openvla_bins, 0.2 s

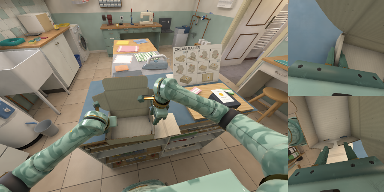R 51 114 508, -14 69 71, -17 -73 66, 49. L -188 147 534, -8 25 97, 99 -12 12, 12. Base. Head -12 46. Camera 525, 0 -70 -72

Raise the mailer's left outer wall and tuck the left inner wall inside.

128 128 128 128 128 128 118 128 127 127 128 128 129 0 128 128 128 128 128
